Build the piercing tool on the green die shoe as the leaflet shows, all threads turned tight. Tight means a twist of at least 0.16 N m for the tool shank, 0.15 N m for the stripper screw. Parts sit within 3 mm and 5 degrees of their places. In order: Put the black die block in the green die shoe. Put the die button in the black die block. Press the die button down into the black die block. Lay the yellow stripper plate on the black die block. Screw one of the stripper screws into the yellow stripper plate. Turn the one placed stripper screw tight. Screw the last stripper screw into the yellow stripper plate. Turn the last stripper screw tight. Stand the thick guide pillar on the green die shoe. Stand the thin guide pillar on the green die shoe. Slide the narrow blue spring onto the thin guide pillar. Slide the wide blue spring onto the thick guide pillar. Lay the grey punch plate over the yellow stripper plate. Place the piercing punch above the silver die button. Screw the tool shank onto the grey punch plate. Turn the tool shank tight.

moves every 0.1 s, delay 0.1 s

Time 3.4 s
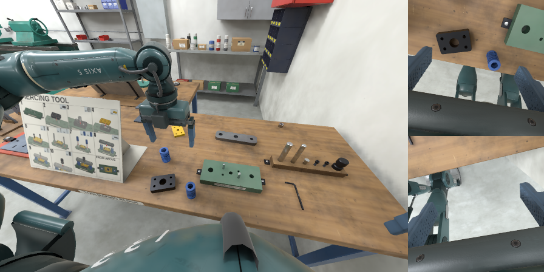C542 R606581267500600500598500482110e626522194 L476573325501600500598499483110e403522308 E510542

hold
L496509498500498500500
L492520496500495500500
L488532493500492500500
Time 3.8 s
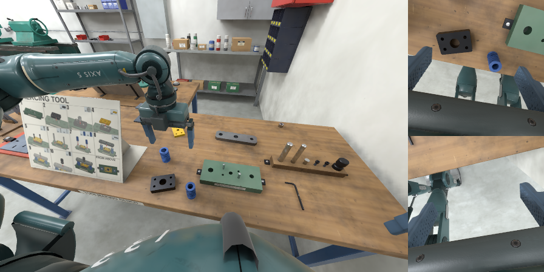C542 R606581267500600500598500482110e626522194 L475575325501600500599500485110e402523308 E510542

L485539491500490500500
L483542490500489500500
L483542491500488500500
L484543491499488500500e487515491
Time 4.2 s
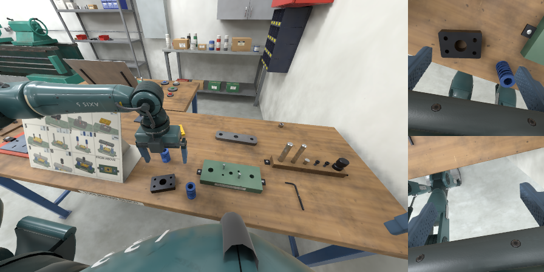C542 R606581267500600500598500482110e626522194 L468592321500600500600500500110e396531305 E510542

L485541491499489500500
L487533492500492500500
L490524494500494500500
L495513497
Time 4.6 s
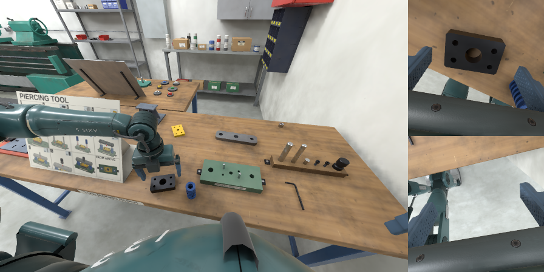C542 R606581267500600500598500482110e626522194 L462608317500600500599500514110e391537302 E510542

hold
hold
hold
L501506500501499500500
L502513500501498500500
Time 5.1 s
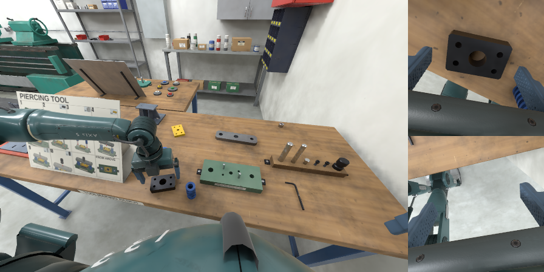C542 R606581267500600500598500482110e626522194 L461611317500600500599500516110e390539301 E510542

L502518499
L501518500500500500465
L500512500
L500505500
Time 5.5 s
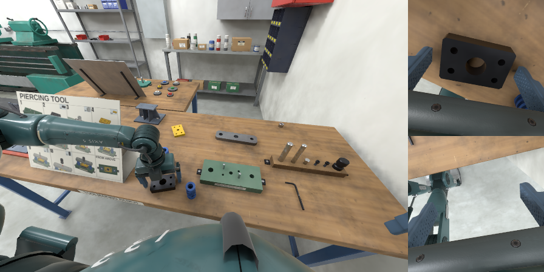C542 R606581267500600500598500482110e626522194 L462617317500600500598500518105e391542302 E510542

hold
hold
L500496500
L501489500
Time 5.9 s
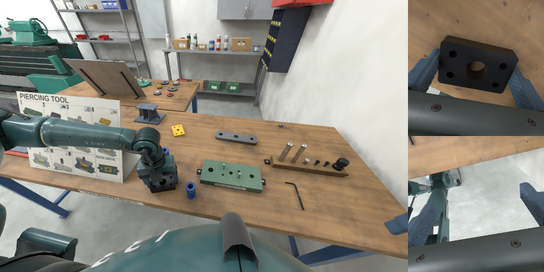C542 R606581267500600500598500482110e626522194 L462619317500600500598500518086e391542302 E510542

L506475502500501500500
L513464502500502501500
L526461503500504500500e520481516
L537467504500506500500e530483523
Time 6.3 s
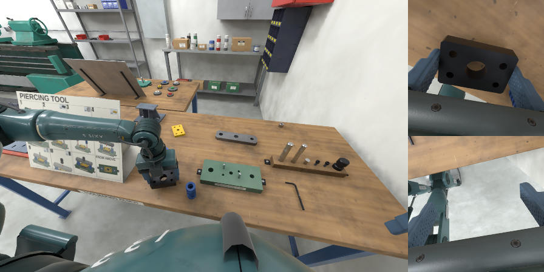C542 R606581267500600500598500482110e626522194 L465610317500600500599500516086e393539303 E510542

L545480506500508500500e540488527
L549492506500509500500e546495527
L551497506500508500500e548498524
L551499506500508499500e551501520
